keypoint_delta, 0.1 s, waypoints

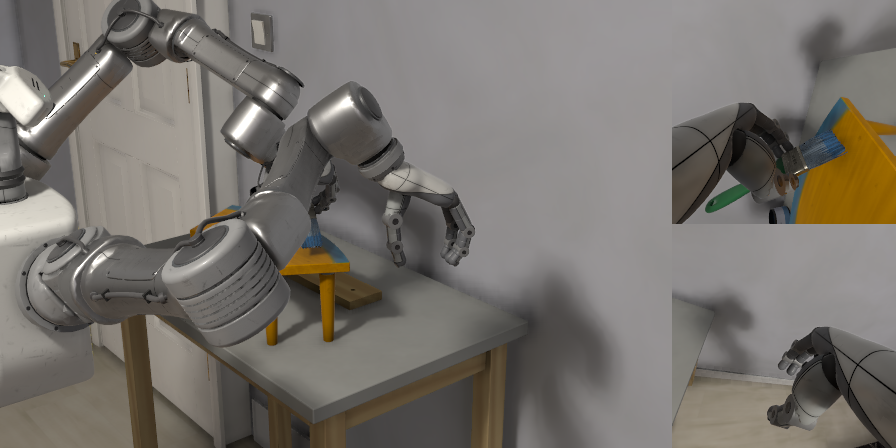R 115 478 1209, 0 100 0, 98 -1 19, 53, tips 13 16 134, 25 85 136, 7 86 135, -11 86 131. L -62 510 1529, -17 79 58, -95 3 -31, 31, tips 14 -25 134, 26 -72 135, 8 -72 135, -11 -47 60. Base. Camera 745, -1 34 94, 100 2 0

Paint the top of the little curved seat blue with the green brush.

R499499501496501498504501500t500500500i500500500m500500500r500500500 L502499497518501504491502494t496457483i497522492m498521490r500500500 B500500500
